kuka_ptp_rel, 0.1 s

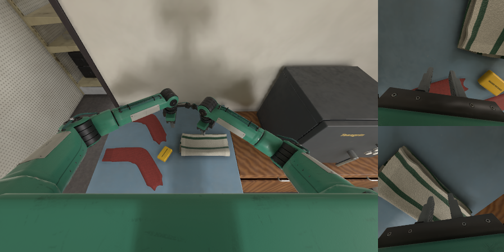R joints 43 21 -59 91 43 -98 -1, 574 -93 898, 4 -4 -100, 82 -57 5, 31. L joints 58 22 -77 79 60 -84 -38, 629 94 898, 3 0 -100, -100 4 -3, 35. Torso joints 788. Base. Head 0 54. Camera 129 0 1568, 58 0 -81, 0 -100 0

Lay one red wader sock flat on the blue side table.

R: PTP_REL {A1 -0.45, A2 -3.56, A3 0.27, A4 -1.87, A5 -2.87, A6 -1.26, A7 7.85}
R: GRIP(28.2)
L: PTP_REL {A1 0.17, A2 1.46, A3 0.72, A4 -1.99, A5 0.60, A6 1.47, A7 -3.82}
L: GRIP(33.2)
